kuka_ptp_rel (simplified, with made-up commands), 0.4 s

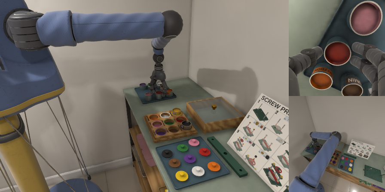R joints 89 30 -114 90 -65 -1 55, 800 -165 50, 0 0 -100, -9 100 0, 57, tips 0 -40 176, 15 39 178, -15 39 178. Torso joints 861. Camera -100 -1162 749, 53 70 -47, 77 -63 -6

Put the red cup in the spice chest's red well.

PTP_REL {A1 -0.01, A2 -0.01, A3 0.00, A4 -0.05, A5 0.01, A6 0.03, A7 -0.05}
GRIP(42.7)
SET_thumb({thumb_x 0.0, thumb_y 6.2, thumb_z 0.0})
SET_index({index_x 0.0, index_y -6.3, index_z 0.0})
SET_middle({middle_x 0.0, middle_y -7.2, middle_z 0.0})
